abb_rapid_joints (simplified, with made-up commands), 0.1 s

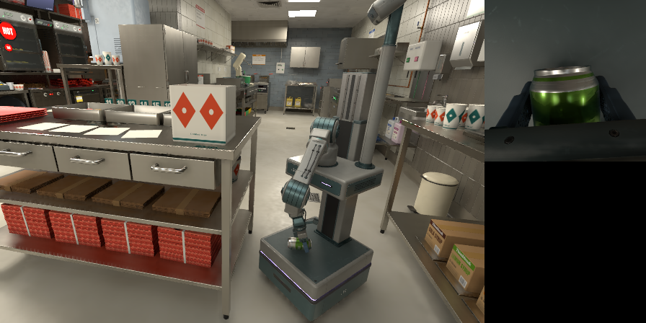R joints -25 117 -12 117 143 52 -90, 93 4 280, -26 19 -94, 61 79 -1, 65. Torso joints 378. Camera 1031 744 1171, -53 -78 -34, -83 55 2
MoveAbsJ [-25.2,116.8,-11.8,116.6,143.4,51.8,-89.8], v10, fine, tool0;
g_MoveTo 65.1;
Set_torso [378.1];

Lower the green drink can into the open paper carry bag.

MoveAbsJ [-24.8,113.7,-13.6,121.0,141.9,53.6,-90.1], v200, fine, tool0;
g_MoveTo 62.1;
